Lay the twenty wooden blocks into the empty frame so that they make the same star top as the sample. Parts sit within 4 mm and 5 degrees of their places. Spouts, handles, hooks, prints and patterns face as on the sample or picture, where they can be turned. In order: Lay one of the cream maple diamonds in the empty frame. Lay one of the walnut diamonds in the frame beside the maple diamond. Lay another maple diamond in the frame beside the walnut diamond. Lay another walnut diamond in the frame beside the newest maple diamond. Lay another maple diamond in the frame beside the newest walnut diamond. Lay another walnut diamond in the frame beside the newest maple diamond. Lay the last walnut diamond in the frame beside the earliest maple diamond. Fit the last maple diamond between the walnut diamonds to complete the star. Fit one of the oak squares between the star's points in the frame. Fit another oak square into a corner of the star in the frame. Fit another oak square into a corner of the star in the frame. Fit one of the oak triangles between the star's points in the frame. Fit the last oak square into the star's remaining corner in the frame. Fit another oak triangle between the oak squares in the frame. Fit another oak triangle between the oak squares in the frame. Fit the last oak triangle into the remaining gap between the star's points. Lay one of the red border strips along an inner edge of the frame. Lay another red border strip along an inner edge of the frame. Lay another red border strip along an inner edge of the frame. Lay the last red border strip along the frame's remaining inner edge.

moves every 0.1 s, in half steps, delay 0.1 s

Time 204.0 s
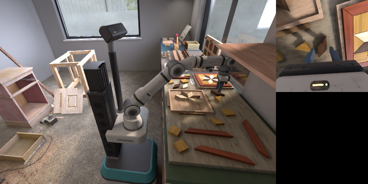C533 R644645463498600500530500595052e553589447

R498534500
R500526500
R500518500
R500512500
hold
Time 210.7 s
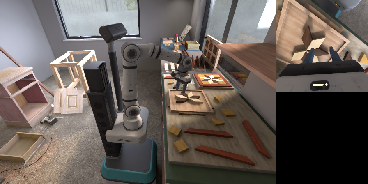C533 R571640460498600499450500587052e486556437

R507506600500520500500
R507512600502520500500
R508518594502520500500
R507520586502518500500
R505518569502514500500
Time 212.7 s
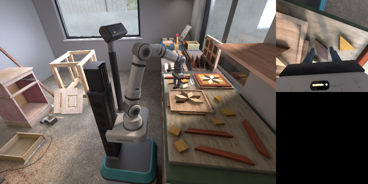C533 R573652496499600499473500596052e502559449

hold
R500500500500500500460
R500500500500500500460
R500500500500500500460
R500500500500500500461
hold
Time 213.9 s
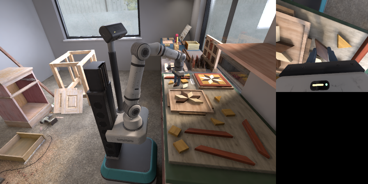C533 R574645495499600499472500596037e500558448

R514460421500460500500
R519472402498450500500
R519480387498442500500
R522486382498440498500
R522494380498438500500
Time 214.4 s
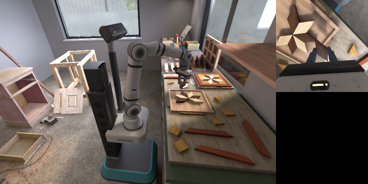C533 R578637473499600500436500577037e494557441

R522502382498438500500
R522510382498438500500
R521516384498440500500
R520522390498444500500
R518522408498452500500
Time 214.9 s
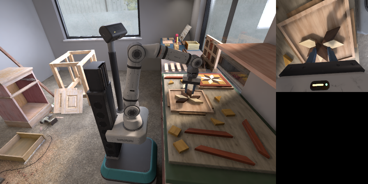C533 R583638443500600500406500535037e493556436

R513518429500464500500
R508510457498478500500
R505506480498490500500
hold
R500500500
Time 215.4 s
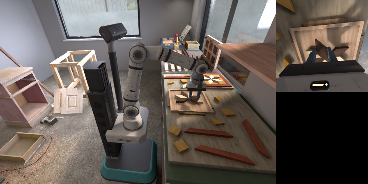C533 R586641431500600499401500513037e496557434

hold
hold
hold
R500510500502500500500
R500520500
R500526500
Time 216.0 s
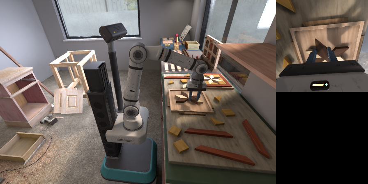C533 R586642431500600499401500513037e497557434

R500522502
R500522502
R500522502
R500518502
R500510502
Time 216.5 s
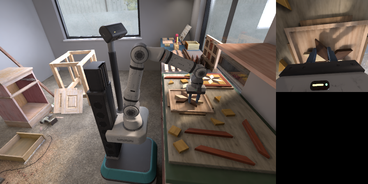C533 R586648431500600500401500513037e499557434

hold
R500502500500500502500
hold
hold
hold
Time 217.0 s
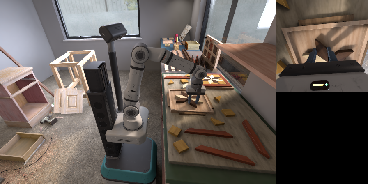C533 R586650431499600500401499513037e500557434

R500500500500500500510
R500500500500500500506
hold
hold
hold
hold
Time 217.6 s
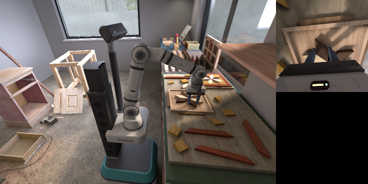C533 R586650431499600500401499513043e500557434

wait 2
R500480500
R499462504500500500509
R502462518
R503476537500502500500
R506480563500504500500
R507478584500504500500
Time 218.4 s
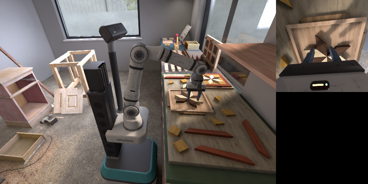C533 R586644435499600500401499513052e498557435

R509478600500506500500
R510484606500506500500
R510490610502506500500
R512498610502506500500
R512506610502506500500
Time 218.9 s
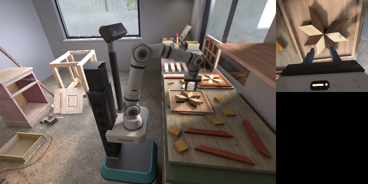C533 R588639459499600499402499518052e501558440

R510512610500506500500
R509518604500506500500
R510522594502506500500
R509520574502504500500
R505514553
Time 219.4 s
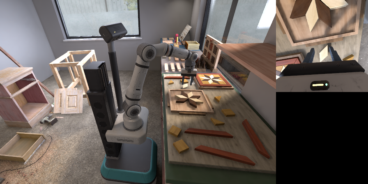C533 R590642485499600499403499523052e509561448

R502506529
hold
hold
hold
hold
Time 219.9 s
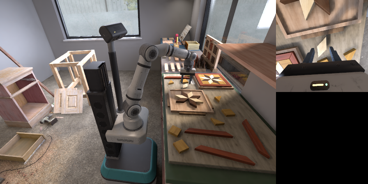C533 R591644492499600499403499524052e512562452

R500514500500504498500
R500528500
R500532500
R500524498
R500518498
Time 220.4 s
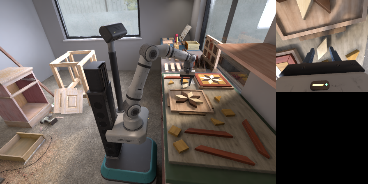C533 R591649492500600499403500525052e512563452

R500512500
hold
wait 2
R500500500500500500460
R500500500500500500460
R500500500500500500460
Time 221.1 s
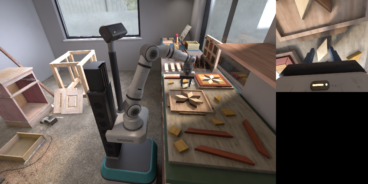C533 R591651492500600499403500525052e513563452

R500500500500500500460
R500500500500500500460
hold
R500488500
R500466500
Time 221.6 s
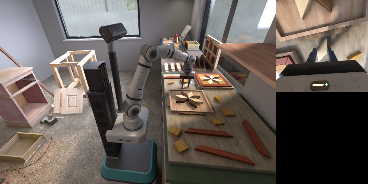C533 R591651492500600499403500525037e513563452

R497446490
R491440473
R486448450500498500500
R479460427500496500500
R476472408500494500500
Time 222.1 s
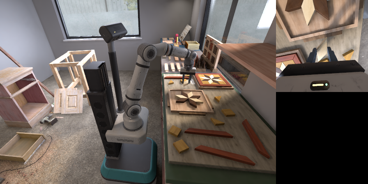C533 R590640487500600500403500525037e508561449

R471478395500494500500
R470486391498492500500
R470494389498492500500
R470502389498494500500
R470510389500494502500
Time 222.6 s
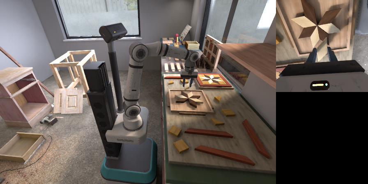C533 R583635462500600500402500519037e495557439

R472516393500494502500
R473520398498494500500
R477520414498494500500
R482516435
R491512461
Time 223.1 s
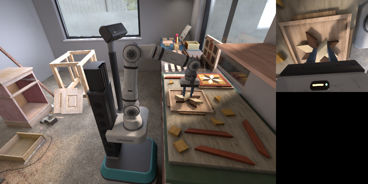C533 R576639436500600500401500514037e487556435

R496506481498498500500
hold
R500500500
hold
hold
R500508500
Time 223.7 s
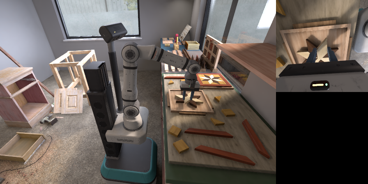C533 R575641431500600500401500513037e486556434

R500518500
R500524500
R500524500
R502520502
R503516504
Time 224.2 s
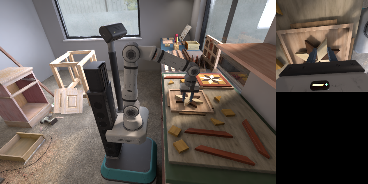C533 R575645431500600500401500513037e487556434

R501510506
R501506504
R502504502502500500500
hold
hold
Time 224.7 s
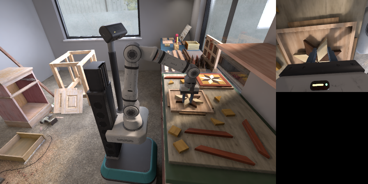C533 R576647432500600500401500513037e489556434

hold
R500498500500500500510
R500498500500500500506
hold
hold
hold
